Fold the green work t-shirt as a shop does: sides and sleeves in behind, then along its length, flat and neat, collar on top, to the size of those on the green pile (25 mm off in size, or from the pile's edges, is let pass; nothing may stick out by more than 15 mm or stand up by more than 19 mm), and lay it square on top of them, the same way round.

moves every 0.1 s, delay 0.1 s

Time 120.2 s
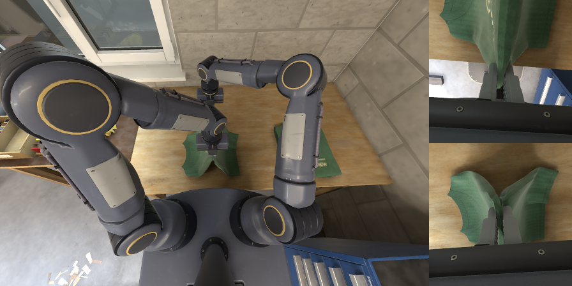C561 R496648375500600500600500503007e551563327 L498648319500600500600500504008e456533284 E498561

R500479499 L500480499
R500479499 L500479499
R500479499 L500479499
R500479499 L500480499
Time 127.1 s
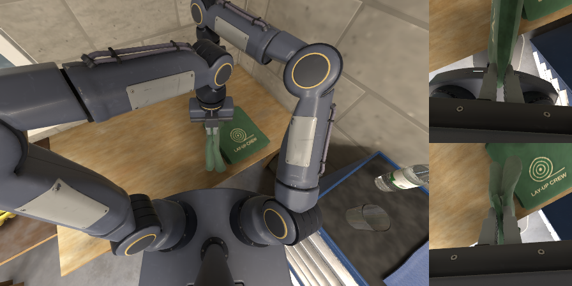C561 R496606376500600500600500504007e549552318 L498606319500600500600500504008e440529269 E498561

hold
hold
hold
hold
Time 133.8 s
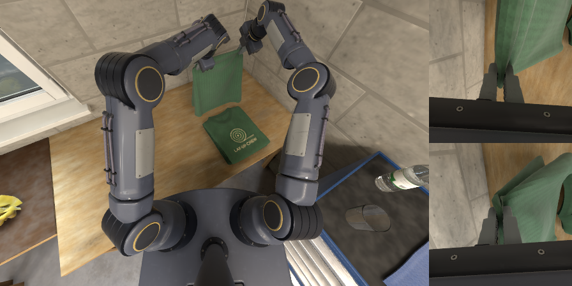C561 R530611436471582549541557429007e562571330 L481611408471582550541558429008e462550310 E498561

hold
hold
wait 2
L499499498
R499498497 L498499498
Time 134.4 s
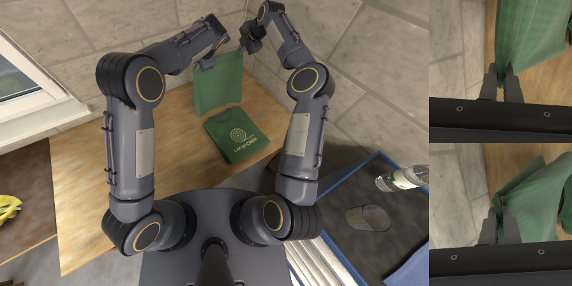C561 R530611437471582549541557429007e562571331 L481611408471582550541558429008e462550310 E498561

hold
R500499498 L499499498
hold
hold
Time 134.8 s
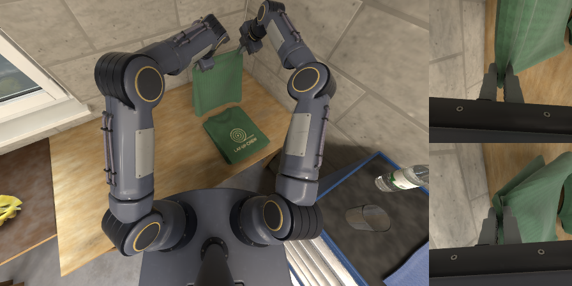C561 R530611436471582549541557429007e562571330 L481611408471582550541558429008e462550310 E498561

hold
hold
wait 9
R499502498 L499503499
R500506498 L499507498
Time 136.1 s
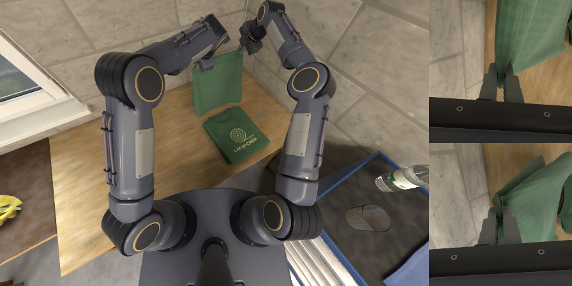C561 R530611436471582549541557429007e562571330 L481611408471582550541558429008e462550310 E498561

R500509498 L499509498
R500510498 L500509498
R500511497 L500511498
R500512496 L500512497
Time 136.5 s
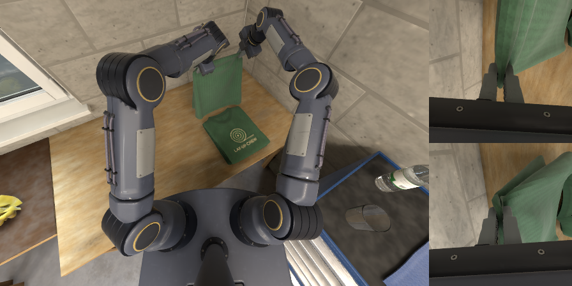C561 R530616436471582549541557429007e564571330 L481615408471582550541558429008e462550311 E498561

R502512495 L501512495
R503512493 L503512493501500500500
R505511490501501501500 L505512490
R506511487502501501500 L506511487502500501500
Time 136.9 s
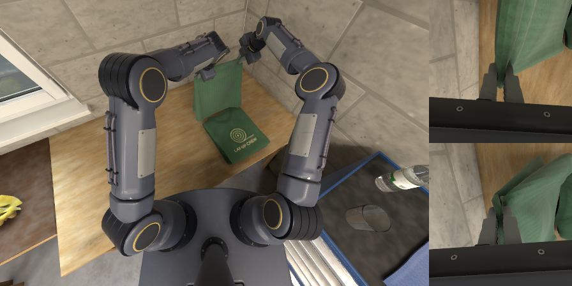C561 R531622434471582550541557429007e567570329 L482621406471581550541558430008e463551310 E498561

R507510485502500501500 L507510485
R508508484 L508508485501500501500
R508508484501500501500 L508508485501500501500
R508508484 L508508483
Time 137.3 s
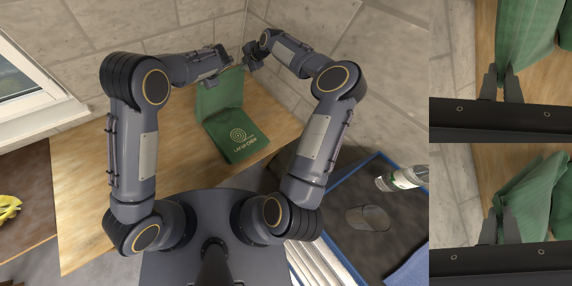C561 R535626428470580552540560430007e574566324 L486626400470580552540560431007e465549308 E498561

R508507483501500501500 L508508483501500500500
R508507483502500501500 L508508483502500501500
R508507484 L508508484
R507508484 L508508484
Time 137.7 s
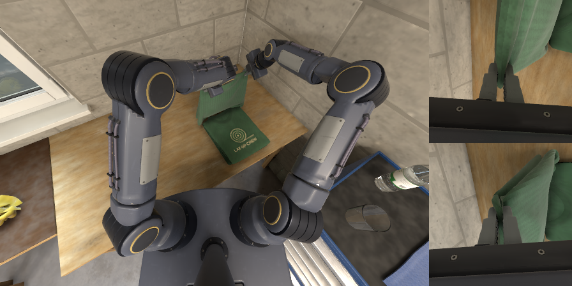C561 R539630422469579553539562432007e580562319 L490630393469579553539562432007e468547305 E498561

R507508485501500500500 L507508485501500500500
R507508485501500501500 L506508485501500501500
R507508486501500501500 L507508486501500501500
R507508487 L506508487
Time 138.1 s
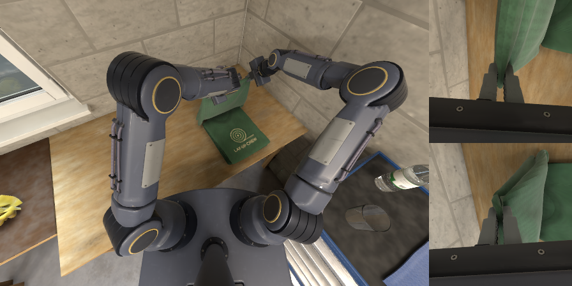C561 R542634415468578554538563432007e584560315 L493634387468578554539563433007e472546302 E498561

R506507488501500500500 L506508488501501500500
R505506488 L505507488
R504505489 L504506489501500501500
R504505491 L503505491
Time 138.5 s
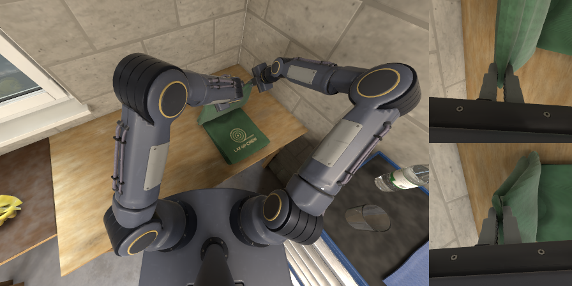C561 R545638411468577555538564433007e587559311 L496637383468577555538564433007e475546300 E498561

R503504492501500501500 L503504492
R502503493 L503503493
L501502495
R499500498
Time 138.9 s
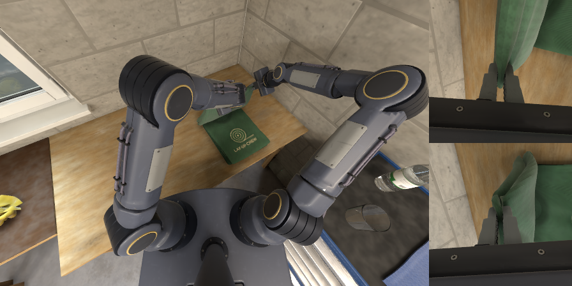C561 R546639408468577556538564433007e590559309 L497639380467576556538564434007e477546299 E498561

hold
hold
hold
hold
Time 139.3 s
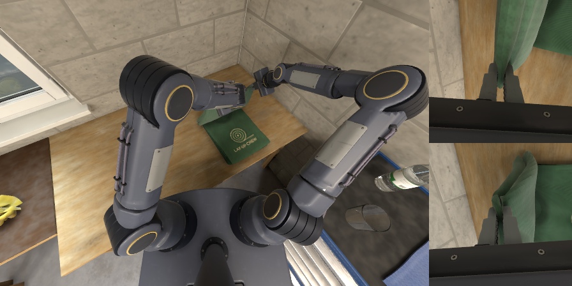C561 R546640408467577556538564433007e590559309 L497640380467576556538564434007e477546299 E498561

hold
R499499500
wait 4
R498497500 L498498500
R497495501499500500500 L498496502500500499500
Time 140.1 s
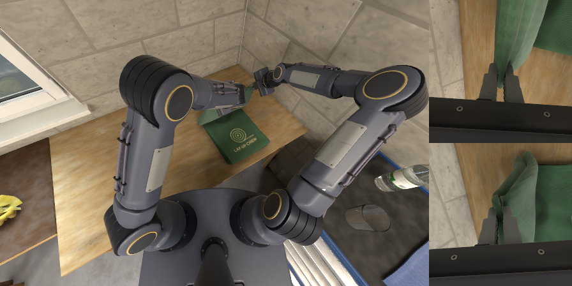C561 R546640408467577555538564433007e590559310 L497640380467577556538564434007e477546299 E498561

R496494503498500501500 L497495503501500497500
R495494504498500502500 L496494504501500497500
R495493504498500502500 L496492506500500497500
R495491505497500502500 L496491506500500496500
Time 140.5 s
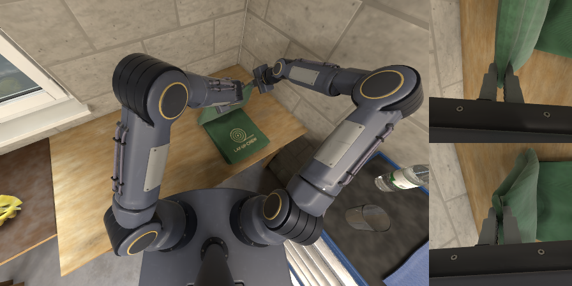C561 R545638410466578553537563432007e589560311 L496638382470577556540563434007e475545299 E498561

R494490506496500502500 L495490507501500496500
R494489506496500502500 L495489507501500495500
R493488507496500503500 L496488508500501495500
R493487507496500504500 L495488508500501495500
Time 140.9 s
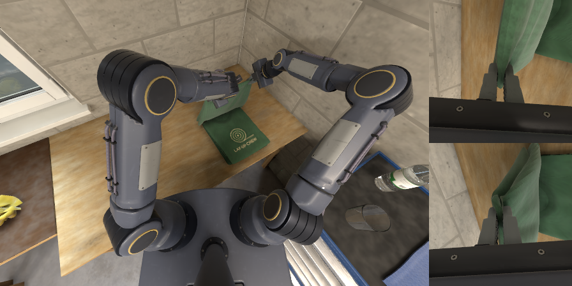C561 R543634413463579549535560428007e588561313 L495633385476579556545561434007e470544300 E498561

R493488506495500504500 L495487508501500494500
R493486506495500503500 L495486508501500493500
R492485506495499504500 L496485508501501493500
R492485506495499505500 L495486508502501493500
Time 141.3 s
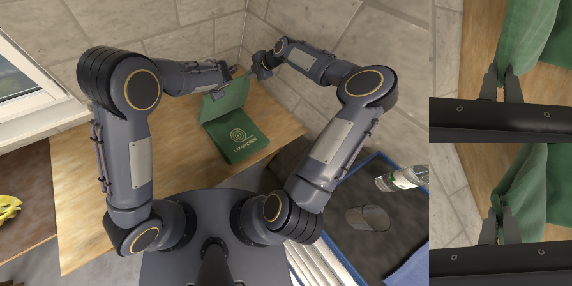C561 R540628416459581542532556424007e586564317 L493628390483581557550557434007e464542300 E498561

R494485506495500505500 L496486507502500493500
R493484506495500504500 L496485507501500493500
R494485504495499504500 L497484506501501493500
R495485503496499504500 L497485504502501494500
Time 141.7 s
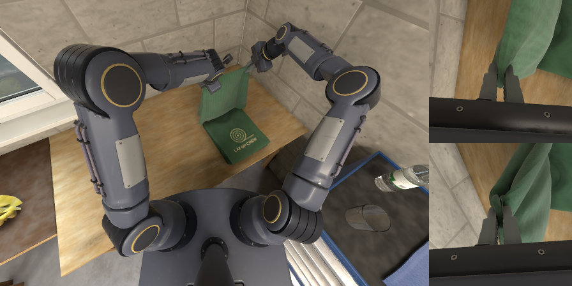C561 R538622419453581535529552420007e582568321 L492622393492581558555552435007e458541300 E498561

R496485502496500503500 L499485502501501495500
R498486500496500503500 L500486501501501496500
R498487499 L499487500501500496500
R498488499498500502500 L499488500500500497500
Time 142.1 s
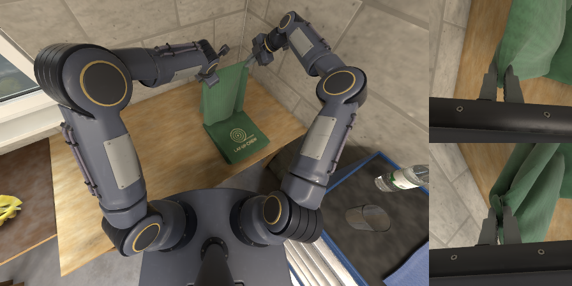C561 R537616421449580530527548417007e579570325 L492616395499580560558549435007e453540298 E498561

R498488499498500502500 L499489499500500497500
R499490499498499501500 L500490500
R499492499 L500492499500500498500
R499494499499500501500 L500494499
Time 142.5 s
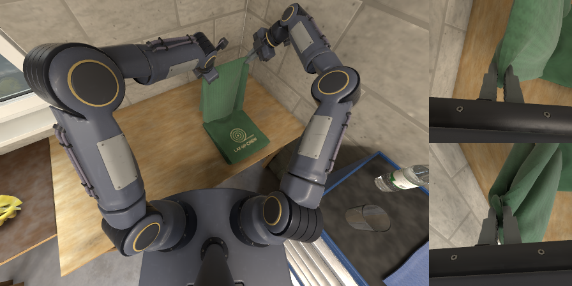C561 R536612421447580528527547416007e577571326 L492612395501580560559547435007e450539297 E498561

hold
L499498499
hold
hold
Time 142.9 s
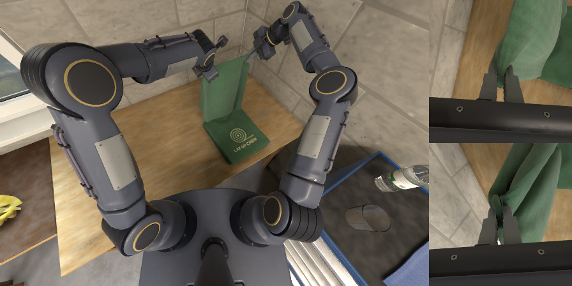C561 R536611421446580527527546415007e576572327 L492611395502580559560546435007e450539297 E498561

hold
hold
hold
hold
hold
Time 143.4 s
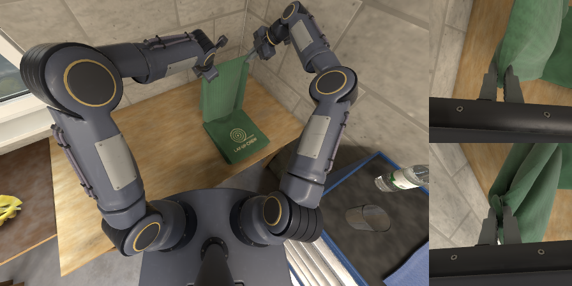C561 R536611421446580527527546415007e576572327 L492611395502580559560546435007e450539297 E498561

hold
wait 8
R497499502501501500500 L497499502501500501500
R495499506503501500500 L495500505502500502500
R495500507504501499500 L494500507502499503500
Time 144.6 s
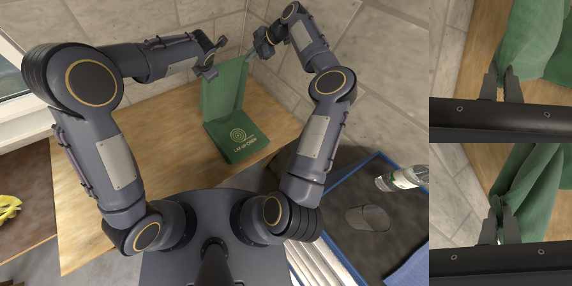C561 R536611422447580528526547416007e576572327 L491611396501580560559548435007e450539297 E498561

R495501508504501499500 L493500508502499503500
R494501508504501500500 L493501508502499503500
R494502508504501500500 L493503508501498504500
R494502508504501499500 L493503508501499504500
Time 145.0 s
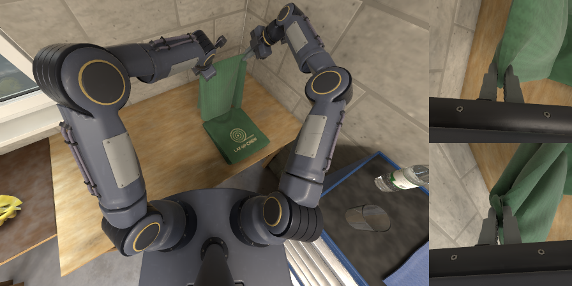C561 R534612426448578534526552418007e574573328 L489612400497578562558552437007e452540299 E498561

R495503509504502499500 L493503507501499504500
R495504508504502498500 L492504507501499504500
R495505508504501498500 L493504508501499504500
R494507509505501498500 L493507508501499505500
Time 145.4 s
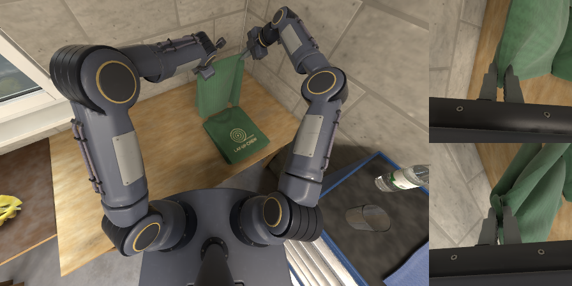C561 R532614430450578539525556421007e572574329 L486614404491577563555556439007e454542302 E498561

R494510509505501498500 L493510508500499505500
R496511505504500497500 L495511505500500505500
R499511501503500497500 L496511501500500504500
R502511495502500498500 L501512495499500503500
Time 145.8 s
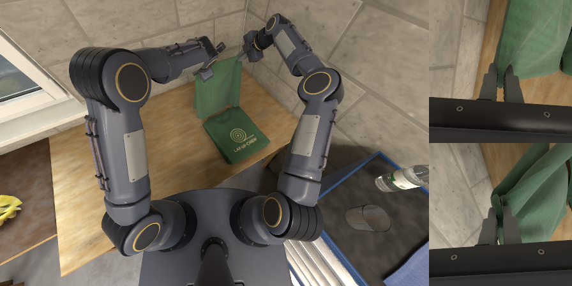C561 R530619434454577544527560424007e571575330 L483618407484577562551560439007e457545305 E498561

R505511491502500498500 L504512490499500502500
R506511489502500498500 L505511488499500502500
R507509488501501498500 L505509488499500502500
R507508487 L506509486
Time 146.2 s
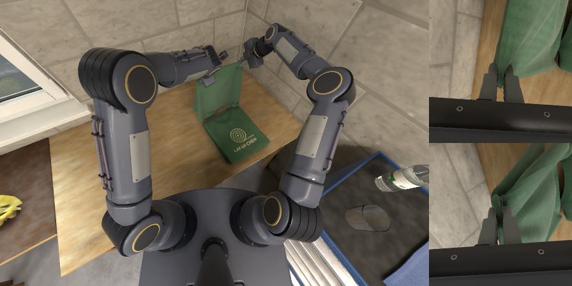C561 R532624431456577546529561426007e575573328 L485623404482577561549561438007e460546305 E498561

R507507486501500499500 L507507486500500501500
R507507484 L507507485500500502500
R508506484501500500500 L507507484
R508507484502500500500 L507508484500499501500
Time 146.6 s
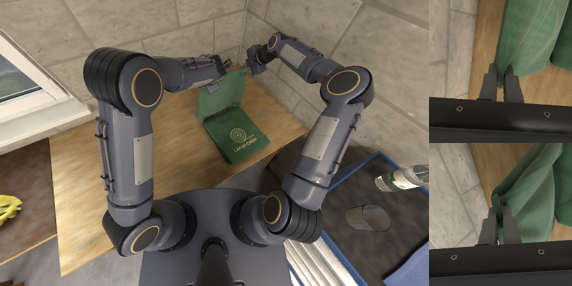C561 R535627426457577547530561426007e581569323 L488627399480577561548562437007e464545303 E498561

R508507485502500499500 L508508484500499502500
R508507485 L507508484
R508509485501500499500 L507508484500500501500
R508509485502500499500 L507508484500500502500
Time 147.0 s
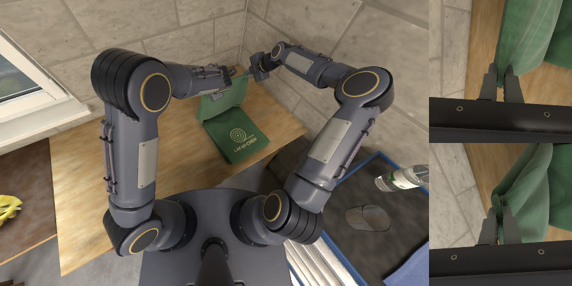C561 R539631419458577549530562428007e586566318 L491631392478577560547563438007e468544301 E498561

R507508484 L507509485500500502500
R508508485501500499500 L507509485500500502500
R508509485501500498500 L507510484
R508510485501500498500 L507510484500500502500
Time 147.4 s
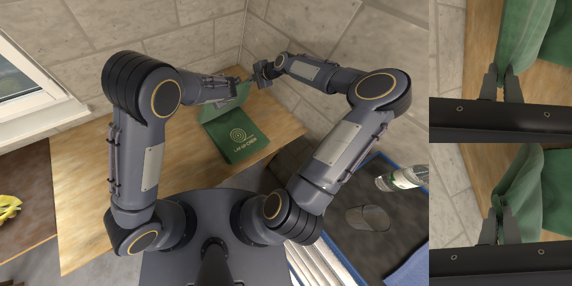C561 R543636412459576550531563429007e590563314 L495636385476576560545564438007e472544298 E498561

R508510485501500499500 L507510485
R507510485501500499500 L507510485499500501500
R507510485501500499500 L507511485499500501500
R507511485501500499500 L506511485499500501500
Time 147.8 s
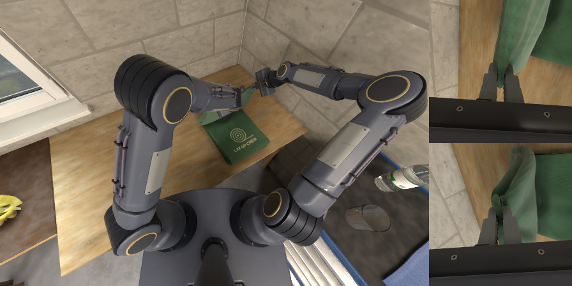C561 R546640407461576551532564430007e593562310 L499640379474576560544564437007e477545297 E498561

R508511485500500498500 L507511485499500501500
R507511485 L507512485499500501500
R507511485500500499500 L506512485499500501500
R507511486500500498500 L506511485498500500500
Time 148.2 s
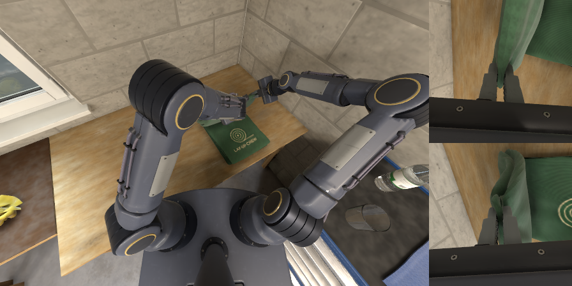C561 R550646400462577552534563430007e596561307 L502646373473576558543564436007e482546295 E498561

R507511486 L506512485498500500500
R506512486500500498500 L506513485
R507512486 L507512486499500500500
R507512486500500499500 L507512486498500501500
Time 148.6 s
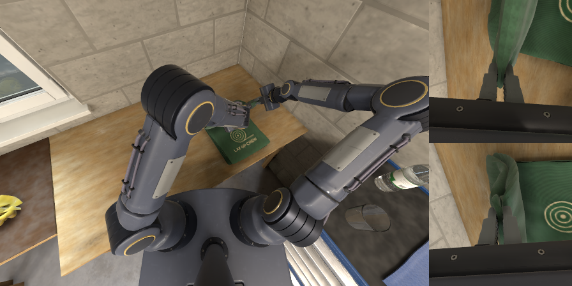C561 R553651395464578551535562430007e598561304 L505651367473578557543563435007e486547294 E498561

R507511487500500498500 L506512486
R507512486499500498500 L506512486498501501500
R506511486499500498500 L506512486
R507512487500500498500 L506512487498500500500
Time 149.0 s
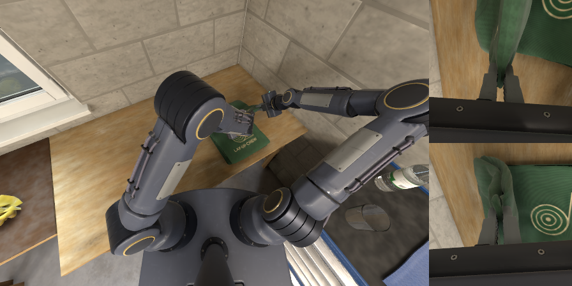C561 R557658389466579551537561430007e600561303 L509657361472579555541561433007e490550294 E498561

R507512487500500498500 L506512487498500501500
R506512487500500498500 L506512487498500501500
R506511488500500497500 L506512487498500500500
R506511488 L505512487498500500500
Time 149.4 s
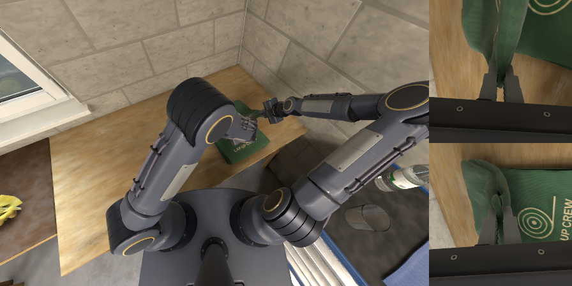C561 R560663383469580551539560430007e601562302 L512663356471580552541560431007e494552293 E498561

R505511488499500498500 L504512488498500501500
R506512488 L505512488
R505512489499500499500 L505512488499500499500
R506512489499500499500 L505512489498500499500
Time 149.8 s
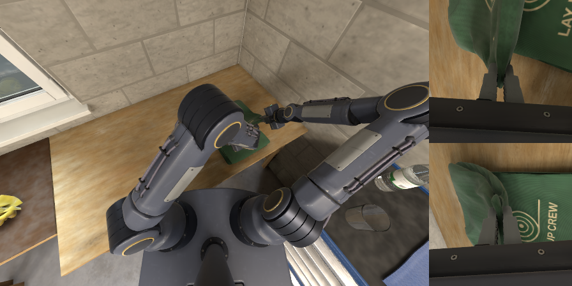C561 R563669379471582550540558429007e601562302 L514669351471581550541558430007e498556293 E498561

R505511489499500499500 L504512490
R504511490499500499500 L504511490499500499500
R504512490499500499500 L504512490499500499500
R504512491499500499500 L504512491499500499500
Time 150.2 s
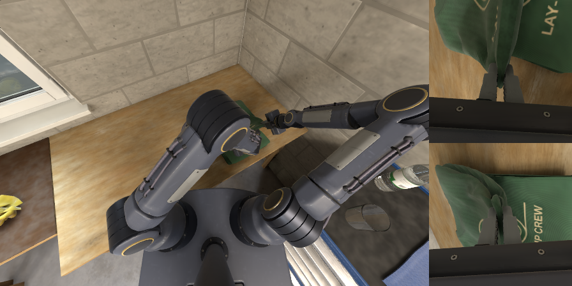C561 R565674375472583548541556428007e602564302 L516674347472583549542556429007e501558293 E498561

R504511491499500499500 L504511491498500499500
R503510492499500499500 L504510491
R503510492498500499500 L503511492499500499500
R503510492 L503511492499501499500
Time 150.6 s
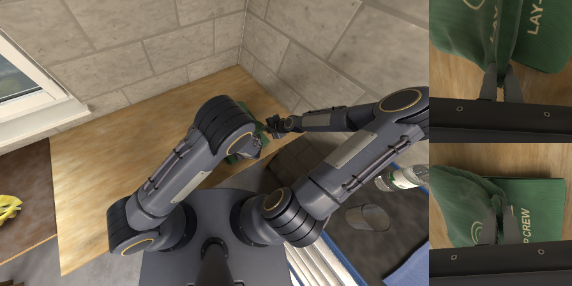C561 R567679372473584547541555427007e603566303 L518679344472584547542555428007e504561293 E498561

R504510492499500499500 L503510492
R503510492 L503510492499500499500
R503509492499500499500 L503510493498500499500
R503509493499500499500 L503509494
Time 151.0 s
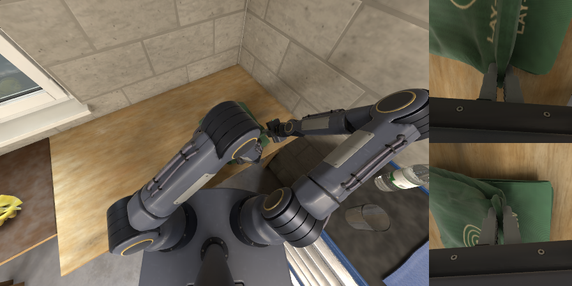C561 R569685368474585546542553426007e604568304 L520685340474585546543553426007e507564292 E498561

R502508494499500499500 L503508494499500499500
R502507494499500499500 L502508493
R502507494 L502507494
R502507494499500499500 L502507494499500500500
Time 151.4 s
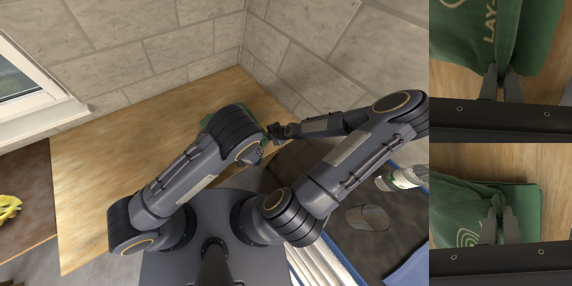C561 R570688366475586544543551425007e605570305 L521689338474586544543551426007e509567292 E498561

R502506495 L502507495
R500503497499500500500 L500504497499500499500
hold
hold
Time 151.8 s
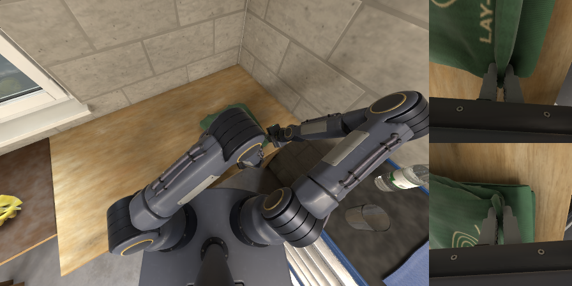C561 R571691365475587543543550425007e605572306 L522691337475587543544550425008e510569292 E498561

hold
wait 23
R497493502 L497493502
R495487506501500500500 L495487506501500501500
R494483508 L493483508
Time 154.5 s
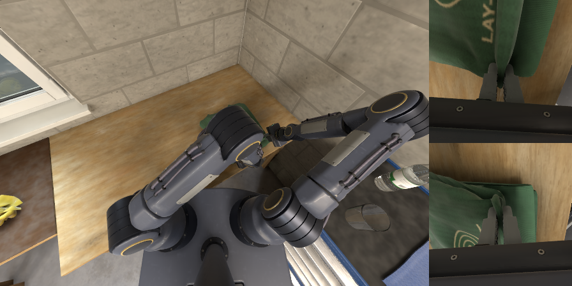C561 R571690365475587543543550425007e605571306 L522690337475587543544550425007e509568293 E498561

R493480510502499501500 L493481510502500501500e488488505
R492477512 L492478511
R492476512 L492476512501500501500
R490473514501500500500 L490474514
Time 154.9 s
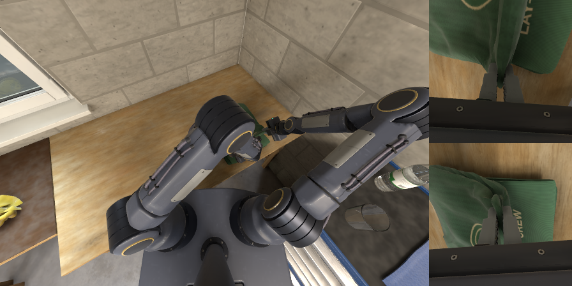C561 R568681370473585545543552426007e603567304 L519680343474585545543552426007e504563294 E498561

R490472515 L490472515
R490470516 L489470516
R489469517 L489469517
R489468519 L489468517
